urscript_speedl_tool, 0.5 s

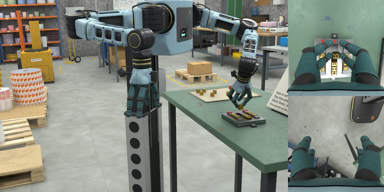R -13 299 998, 0 100 0, 46 0 89, 112, tips 19 -66 131, 19 66 131, -19 66 131, -19 -66 131. L 430 427 1456, -1 89 45, 95 -12 28, 15, tips 19 16 131, 19 -15 131, -19 -17 131, -19 17 131. Base. Camera 1369, -1 25 97, 100 4 0

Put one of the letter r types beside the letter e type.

speedl(in_tool([0.000, 0.001, -0.001, 0.00, 0.00, 0.00]), a=5) # right
rq_move(0) # right
set_thumb([0.000, 0.000, 0.000]) # right
set_index([0.000, 0.000, 0.000]) # right
set_middle([0.000, 0.000, 0.000]) # right
set_ring([0.000, 0.000, 0.000]) # right
speedl(in_tool([-0.004, -0.002, -0.002, 0.00, 0.01, 0.00]), a=5) # left
rq_move(221) # left
set_thumb([0.000, 0.000, 0.000]) # left
set_index([0.000, 0.000, 0.000]) # left
set_middle([0.000, 0.002, 0.000]) # left
set_ring([0.000, -0.003, 0.000]) # left
set_base([0.000, 0.000, 0.000])
